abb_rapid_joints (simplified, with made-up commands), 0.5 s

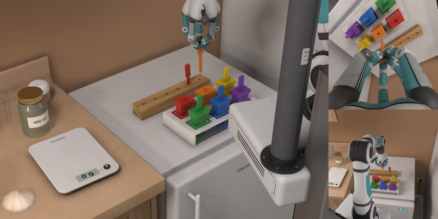R joints -20 16 111 0 53 -3, 513 165 252, 0 1 -100, 92 38 0, 5, tips 0 -9 146, 14 -5 147, 6 9 146, -7 9 146, -14 -5 147. Torso joints 769. Base. Camera -811 638 1001, 79 -22 -57, -27 -96 -1
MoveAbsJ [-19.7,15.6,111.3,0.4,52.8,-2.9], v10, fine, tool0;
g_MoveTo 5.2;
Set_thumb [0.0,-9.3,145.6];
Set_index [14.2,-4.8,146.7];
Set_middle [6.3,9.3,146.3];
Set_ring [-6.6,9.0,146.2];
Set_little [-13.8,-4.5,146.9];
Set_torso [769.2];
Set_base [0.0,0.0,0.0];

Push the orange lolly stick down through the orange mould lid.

MoveAbsJ [-18.4,14.6,112.6,0.0,52.8,-4.1], v40, fine, tool0;
g_MoveTo 0.0;
Set_thumb [0.0,3.4,137.6];
Set_index [-7.7,2.3,132.7];
Set_middle [-5.7,-8.0,132.6];
Set_ring [5.5,-7.1,132.5];
Set_little [8.7,2.2,132.4];
Set_base [-0.1,0.0,0.0];
